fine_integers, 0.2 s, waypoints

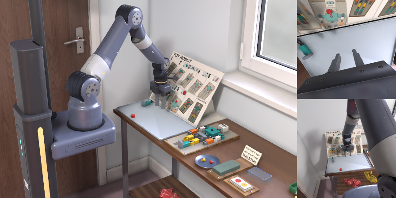R 522 111 74, -1 0 -100, 12 -99 0, 39. Base. Camera -629 -1614 1032, 48 77 -41, 85 -53 0
52200,11096,7440,31311,1959,-129,3903,0,0,0

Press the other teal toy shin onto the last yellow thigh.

53245,16093,7358,31355,2237,-65,3903,4,2,-1
